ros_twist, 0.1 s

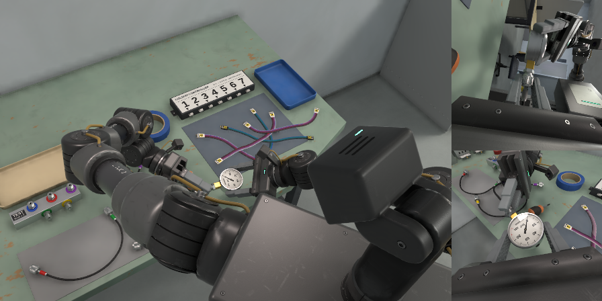R 437 318 99, -17 82 -55, 94 29 15, 62. L 386 372 95, -5 -98 -18, -14 -18 97, 19. Camera -242 99 1124, 58 21 -78, 41 -91 6

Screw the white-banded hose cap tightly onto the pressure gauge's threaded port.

right_twist: {linear: {x: 0.001, y: 0.000, z: 0.000}, angular: {x: 0.00, y: 0.00, z: 0.00}}
right_gripper: {position: 0.052}
left_twist: {linear: {x: -0.002, y: -0.002, z: -0.002}, angular: {x: 0.64, y: -0.49, z: 0.00}}
left_gripper: {position: 0.000}
